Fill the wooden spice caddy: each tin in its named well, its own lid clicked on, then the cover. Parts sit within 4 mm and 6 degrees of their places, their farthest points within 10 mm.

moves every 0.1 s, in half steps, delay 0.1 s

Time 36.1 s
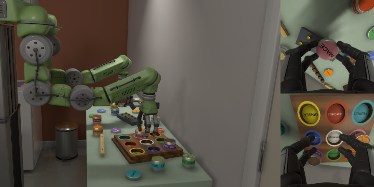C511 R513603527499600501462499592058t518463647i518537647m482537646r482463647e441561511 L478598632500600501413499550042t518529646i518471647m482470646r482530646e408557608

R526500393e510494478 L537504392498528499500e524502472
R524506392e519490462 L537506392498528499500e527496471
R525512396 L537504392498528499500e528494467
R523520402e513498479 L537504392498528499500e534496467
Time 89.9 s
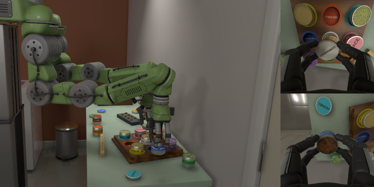C511 R520593481500600500479500598035t518475646i518526647m482527646r482473646e447552494 L513596538500600500463500593042t518529646i518471646m482470646r482531646e443541571

Li501512497m501513497r501487497
L496514507i501512497m501513497r501487497
L493534515i501512497m501513497r501487497
L492542518i501512497m501513497r501487497
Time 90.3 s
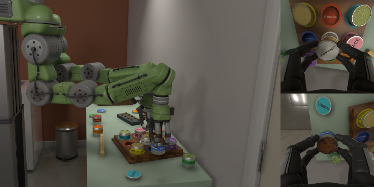C511 R520593481500600500479500598035t518475646i518526647m482527646r482473646e447552494 L512600539500600501463499593042t518529646i518471646m482470646r482531646e442543571

L493532515i501512497m501513497r501487497
L494520511i501512497m501513497r501487497
Li501512497m501513497r501487497
Li501512497m501513497r501487497
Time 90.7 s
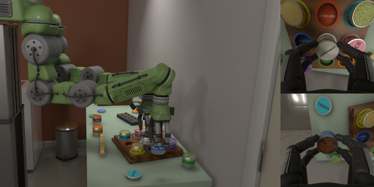C511 R520593481500600500479500598035t518475646i518526647m482527646r482473646e447552494 L512605541500600500463500593042t518529646i518471646m482470646r482531646e441547573

Li501512497m501513497r501486497
Li501512497m501513497r501486497
L497504501i501512497m501513497r501487497
L498512499i501512497m501513497r501487497
L498518499i501512497m501513497r501487496
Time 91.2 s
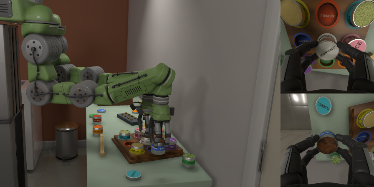C511 R520593481500600500479500598035t518475646i518526647m482527646r482473646e447552494 L512606541500600500463500593042t518529646i518471646m482470646r482531646e441547572

L497518501i501512497m501513497r501486496
L497516501i501512497m501513497r501487497
L497514503i501512497m501513497r501487497
Li501512497m501513497r501487497
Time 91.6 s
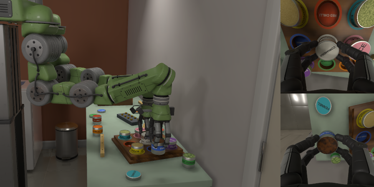C511 R520593481500600500479500598035t518475646i518526647m482527646r482473646e447552494 L512610541500600500463500593042t518529646i518471646m482470646r482531646e441549572

Li501512497m501513497r501487497
L496500501i501512497m501513497r501487497
Li501512497m501513497r501487497
Lt500493499i501511498m501512498r501488498
Lt500497499i501505499m501505499r501495499
Lt500501500i500499500m500499500r500500499
Lr500501500
Lt500501500i500498500m500498500r500501500
Lt500502500i500498500m500498500r500502500
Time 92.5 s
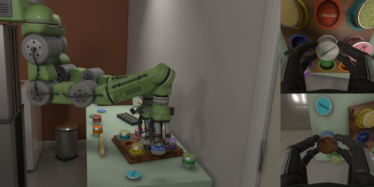C511 R520593481500600500479500598035t518475646i518526647m482527646r482473646e447552494 L512610541500600500463500593046t518531646i518469646m482467646r482533646e441549572

Lt500504500i500496500m500496500r500504500
Lt500505500i500495500m500495500r500505500
Lm500497500r500503500
hold
hold
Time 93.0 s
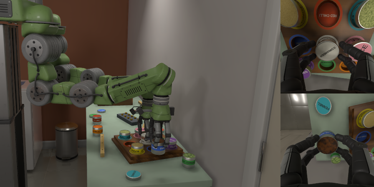C511 R520593481500600500479500598035t518475646i518526647m482527646r482473646e447552494 L512610541500600500463500593056t518536646i518464646m482463646r482537646e441549572

L497496503
L497494503
L497482501
L497466503
L489462526511500504500
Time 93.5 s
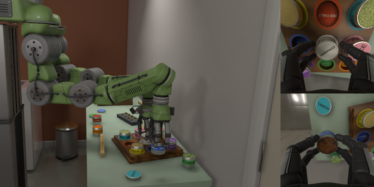C511 R520593481500600500479500598035t518475646i518526647m482527646r482473646e447552494 L512608541500600500463500593056t518536646i518464646m482463646r482537646e441548573

L478472558524500510500
L480490554524500510500
L488508530
L495524509
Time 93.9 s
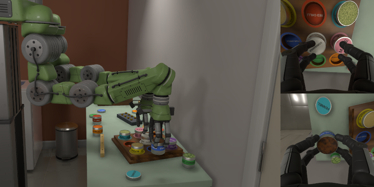C511 R520593481500600500479500598035t518475646i518526647m482527646r482473646e447552494 L509604550495599513463486592057t518536646i518464646m482463646r482537646e441545573

L497534503
L497536501r500500501
L494544504i500497502
L493544508i500495502m500495502
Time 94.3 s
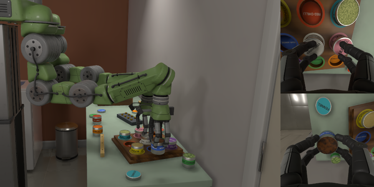C511 R520592480501600500479500598035t518475646i518526647m482527646r482473646e447552494 L509607549496599511463488592052t518536646i518468644m482468644r482537646e441547573

Li500492504m500493504
L492528510i500490505m500491504
L492512510i500489505m500489505
L492496510i500488504m500488504
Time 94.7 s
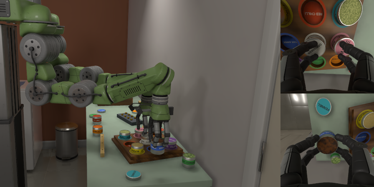C511 R520593481500600500479500598035t518475646i518526647m482527646r482473646e447552494 L509607549497599510463489592052t518536646i518468645m482468645r482537647e441546574

L492482506i500488503
R497498533500496500500 L468472512504500501500m500491501
R495498578500490500500 L437466525501500498500i500498500m500497500e444516523
R491500613500488500500 L409478537496500499500i500505498m500504498
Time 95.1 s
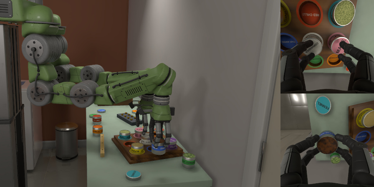C511 R521594485500600500477500597035t518475646i518526647m482527646r482473646e447553497 L506603551495599512463487592064t518536646i518456649m482457648r482537647e435547576

R491500621500488500500 L401492543494498498500i500506498m500506498
R495506621500486500500 L400504544494498498500
R499510616501486498500 L406508542496500501500e412530542
R499512597501488498500 L406508540496500501500i500501500
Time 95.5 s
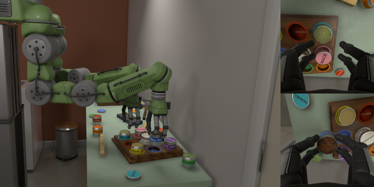C511 R520594509500600499468501595035t518475646i518526647m482527646r482473646e446555506 L486601559498600508462492592058t518536646i518462647m482462647r482537647e415553585

R500512570502492501500 L407508538496500501500
R498506537502494501500 L404508539494500500500
R497504516 L402514541494500500500
L402518541496500501500
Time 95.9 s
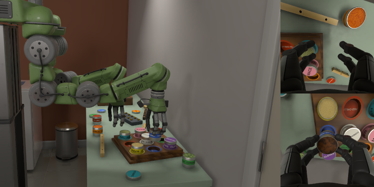C511 R520597522500600500462500593035t518475646i518526647m482527646r482473646e447556509 L468603567499600504463496593057t518536646i518463647m482462646r482537647e396560594

L406520540496500501500
L421520533496500501500
R498498499 L441518524496500501500
L466512514
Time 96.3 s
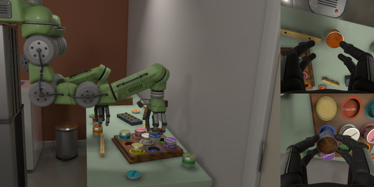C511 R520597522500600500462500593035t518475646i518526647m482527646r482473646e447556509 L450607574500600501463500593057t518536646i518463647m482462646r482537647e379564600

hold
hold
hold
hold
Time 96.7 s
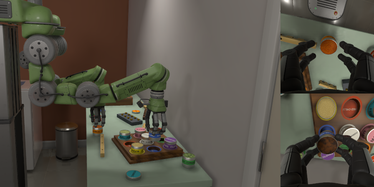C511 R520597522500600500462500593035t518475646i518526647m482527646r482473646e447556509 L448608575500600500463500593057t518536646i518463647m482462646r482537647e377564601

hold
L498500499
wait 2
R499530497 L499518504t500499501i500501500m500501500r500499500
R497558497e498520499 L497532509t500496501i500505500m500505500r500495500e496532501
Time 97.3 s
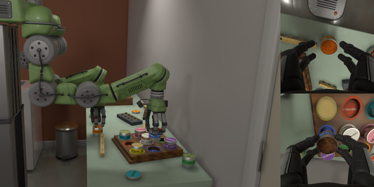C511 R520597522500600500462500593035t518475646i518526647m482527646r482473646e447558509 L448609575500600500463500593057t518536646i518463647m482462646r482537647e377564601

R497562497t500508498i500486496 L497534508t500495500
R498544499 L499524504t500495500i500505500m500505500r500495500
R498528499 L497512501t500495500i500505500m500505500r500494500
R496522499 Lt500495500i500505500m500505500r500494500
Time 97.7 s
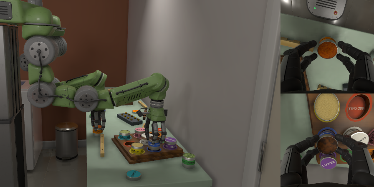C511 R520609522500600500462500593035t518475646i518526647m482527646r482473646e445562509 L448615577500600500463500593047t518531647i518468647m482467647r482532647e377569601

R498516499 L498500499t500495500i500506500m500505500r500494500
R498512499 Lt500494500i500506500m500505500r500494500
Lt500499500i500502500m500501500r500498500
Lt500496499i500507498m500506499r500493498
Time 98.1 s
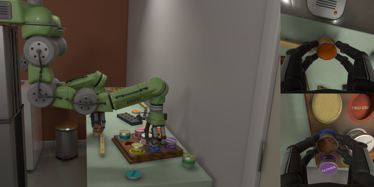C511 R520612521500600500462500593035t518475646i518526647m482527646r482473646e445564509 L448615576500600500463500593038t518526647i518472647m482471647r482527647e377569601

Lt500492497i500512496m500512497r500488496
Lt500490497i500515496m500515496r500486496
Rt500506498i500489497m500490498r500510497e500490500 L497496501i500514496r500486496
Rt500502499i500496499m500497499r500504499 L497482501
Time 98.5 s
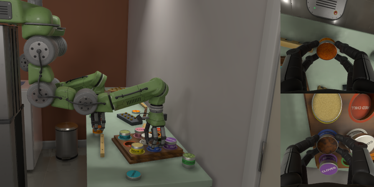C511 R520612522500600500462500593035t518475646i518526647m482527647r482473646e445563509 L448615577500600500463500593036t518525646i518473647m482473646r482526647e376569601

Rt500499500i500501500m500501500r500499500e500492500 L498466499e505492497
R497498501t500499500m500501500r500499500 L498446499e510490497
R498490499t500498500i500502500m500502500r500498500 L505430497e522482493
R498468499t500498500i500502500m500502500r500498500e504494501 L542436495e553478482
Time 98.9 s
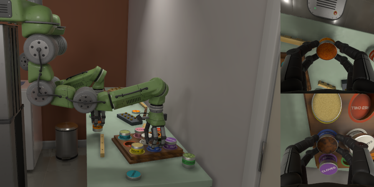C511 R520611522500600500462500593039t518473646i518528647m482529647r482471646e445561509 L448605576500600500463500593036t518525646i518473646m482473646r482526647e378566600

R503450497t500494500i500507500m500506500r500495500 L584454490
R530450481500502500500t500492500i500509500m500508500r500492500 L608468488
R557462462500504500500t500493500m500506500r500494500 L615476486
R572484450500506500500m500503500r500496500 L614480488501500498500
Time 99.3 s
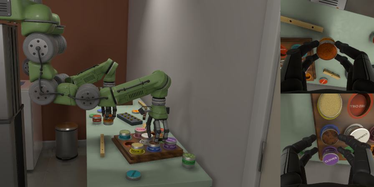C511 R526603518500600500463500593055t518465646i518536647m482536647r482465646e451557508 L468598574499600500463500593036t518525646i518473646m482473646r482526647e399561594

R576498450500506500500 L612480487
R574506449500506500500 L612486487
R574510451499506497500 L611492485e600472479
R572516450499506497500 L612496487
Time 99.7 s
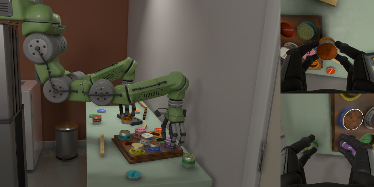C511 R542604507499600500468500595058t518464646i518537647m482537647r482463646e465551504 L492595572499600500462499593036t518525646i518473646m482473646r482526647e420555589

R569520454499504497500 L612496487
R555518462501504498500 L614498488499500496500
R538516475 L609500489
R518508489499502496500 L585502491
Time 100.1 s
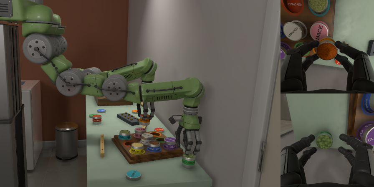C511 R554608499499600500470499595058t518463646i518537647m482537647r482463646e477545501 L515595569499600500462499593036t518525646i518473646m482473646r482526647e442548585

L557506494
L526506498
hold
R493496502500500500500
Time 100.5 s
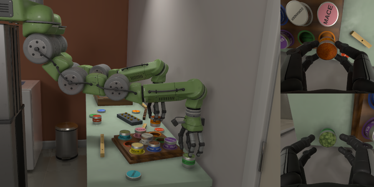C511 R555608499501600500471500596058t518463646i518537647m482537647r482463646e477545501 L523596568500600500462500593036t518525646i518473646m482473646r482526647e448545584

R496498501 L497500501
hold
R497502501t500502500i500497500m500497500r500503500 L497504501
R497516501t500505500i500495500m500495500r500505500 L497534501
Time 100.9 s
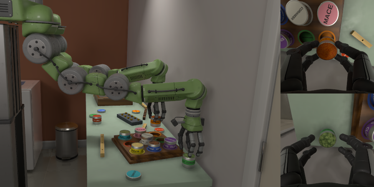C511 R555609499500600500471500596057t518464646i518537647m482536647r482464646e477545500 L524597568500600500462500593036t518525646i518473646m482473646r482526647e448545584

R497530501i500495500m500495500 L496562499
R496534501t500505500i500495500m500495500r500505500 L496562499
R496524501500500500500t500504500i500495500m500495500r500505500 L497544501
R496512501t500504500i500494500m500495500r500505500 L497528501
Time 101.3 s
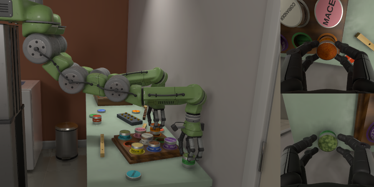C511 R555615499500600500471500596045t518470646i518531647m482530647r482470646e477547500 L524608568500600500463500593036t518525646i518473646m482473646r482526647e448551584

Rt500504500i500494500m500495500r500505500 L497520501
Rt500504500i500494500m500495500r500505500 L497514501
Rt500501500i500497499m500497499r500502499 L497510501
Rt500504499i500492498m500492498r500507498 L497506501
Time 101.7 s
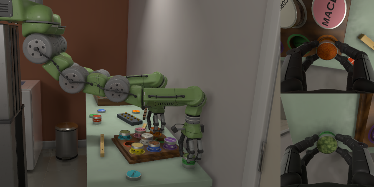C511 R555615499500600500471500596039t518472647i518527647m482527647r482472647e478547500 L524612568500600500463500593036t519525647i518473646m482473646r482526647e448552584

Rt500508498i500487496m500488497r500513497
Rt500509497i500486496m500487496r500514496
Ri500487496
R497494501 Lt500493498i500510498m500510498r500490497
R497482501r500513497 Lt500498499i500503499m500503499r500496499
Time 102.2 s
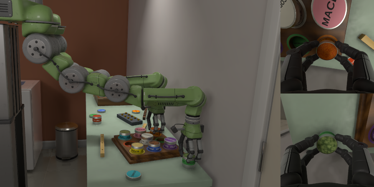C511 R555615499500600500471500596037t519473646i518526646m482526646r482473646e478547500 L524612568500600500463500593036t519525647i518473646m482473646r482526647e448552584

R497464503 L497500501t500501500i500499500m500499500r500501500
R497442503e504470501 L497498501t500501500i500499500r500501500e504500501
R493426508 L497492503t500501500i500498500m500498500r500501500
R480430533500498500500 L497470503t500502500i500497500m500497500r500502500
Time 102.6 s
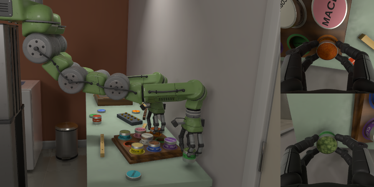C511 R555605499500600500471500596037t519473646i518526646m482526646r482473646e477543501 L524612568500600500463500593040t519528647i518472646m482471646r482528647e448552584

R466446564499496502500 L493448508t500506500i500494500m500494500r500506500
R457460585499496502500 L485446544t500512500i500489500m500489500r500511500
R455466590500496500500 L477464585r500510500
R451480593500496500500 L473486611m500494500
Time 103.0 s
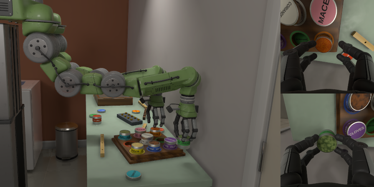C511 R548596514500600500468500595035t519474646i518525646m482524646r482474646e471544508 L522603576501600500462500593060t519538647i518462647m482462646r482537647e445551588

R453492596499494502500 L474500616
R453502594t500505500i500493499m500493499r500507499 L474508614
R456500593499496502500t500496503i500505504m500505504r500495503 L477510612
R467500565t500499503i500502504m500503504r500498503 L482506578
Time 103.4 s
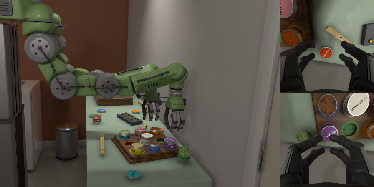C511 R539595533500600499465501594016t519482645i518513644m482514644r482486644e465547516 L517604600501600500463501593064t519540647i518460646m482460646r482540647e440555599

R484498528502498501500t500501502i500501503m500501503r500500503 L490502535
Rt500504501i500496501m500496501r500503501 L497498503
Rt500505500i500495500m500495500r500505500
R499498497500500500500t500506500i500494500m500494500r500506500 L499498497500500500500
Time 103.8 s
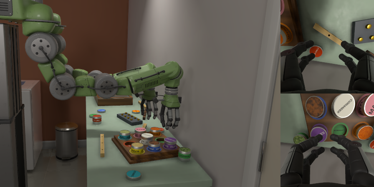C511 R537595537500600500464500593014t519483647i518513647m482514647r482486647e464548518 L516604604500600500463500593064t519540647i518460646m482460646r482540647e439556601

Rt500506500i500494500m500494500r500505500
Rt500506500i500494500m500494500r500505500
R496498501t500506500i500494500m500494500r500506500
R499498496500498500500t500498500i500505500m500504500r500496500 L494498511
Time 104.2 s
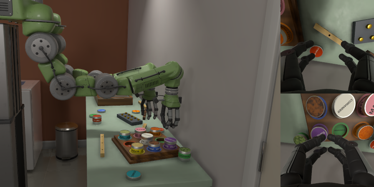C511 R537595537500600500464500593000t519491647i518506647m482507647r482492647e464548518 L516604604500600500463500593064t519540647i518460646m482460646r482540647e439556601

R513500475500492500500t500490500i500512500m500511500r500489500 L486500548
R526500454500486500500t500485499i500517499m500516499r500484499 L479502588
R533508448500484500500t500483500i500519500m500519500r500482500 L474506607
R533514448501482498500t500483500i500519500m500519500r500481500 L475506612
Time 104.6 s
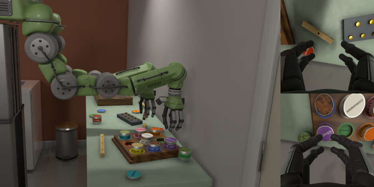C511 R542596529499600500457500590030t519476647i518522647m482522647r482478647e467546515 L513605619501600499463501593064t519540647i518460646m482460646r482540647e437557607

R530522449501482498500t500487500i500515500m500515500r500485500 L475508610
R529524451501482498500 L474508607502502501500
R530526449501482498500 L474508609
R529524453501484498500t500499500 L475506610
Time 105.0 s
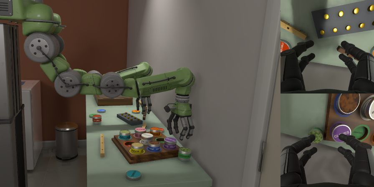C511 R549601519500600500446500584057t519464647i518536647m482536647r482464647e472545510 L508607642500600499464501593064t519540647i518460646m482460646r482540647e436558617

R524518462499486497500 L475508610
R513512473498490499500 L474506609
R504506487 L474506607
L474506609
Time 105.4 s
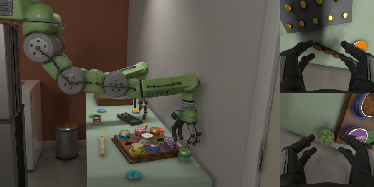C511 R553605513500600500439500580058t519463647i518537647m482537647r482463647e476543507 L503609665500600499463501593064t519540647i518460646m482460646r482540647e436556628

R496498501501500498500 L474508609
L475508604
L481508580
Re504494501 L486510552e506494532
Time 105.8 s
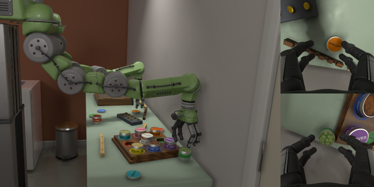C511 R553605514500600500439500580058t519463647i518537647m482537647r482463647e475544507 L499611686500600499463501593064t519540647i518460646m482460646r482540647e437552639

L492506523e506502515
R497498497
hold
hold
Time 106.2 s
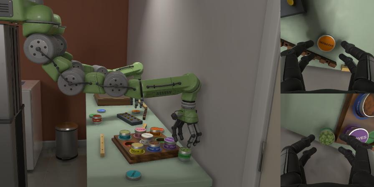C511 R553605513500600500439500580058t519463647i518537647m482537647r482463647e475544507 L498612689500600500463500593064t519540647i518460646m482460646r482540647e437553641

L499498497500502500500
hold
hold
R497500497
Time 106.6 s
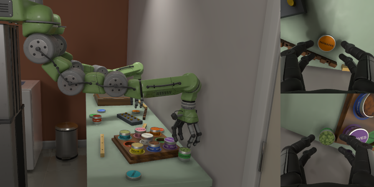C511 R553605513500600500439500580058t519463647i518537647m482537647r482463647e475544507 L498612689500600500464500593064t519540647i518460646m482460646r482540647e437553641

hold
hold
hold
L497526497t500497500i500503500m500503500r500497500
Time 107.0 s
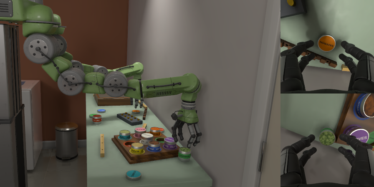C511 R553605513500600500439500580058t519463647i518537647m482537647r482463647e475544507 L498612689500600500464500593064t519540647i518460646m482460646r482540647e437553641

L497554495t500495500i500505500m500505500r500495500
R498498499 L497558495t500495500i500505500r500495500
L499540497t500495500i500505500m500505500r500495500
L499520497t500495500i500505500m500505500r500495500
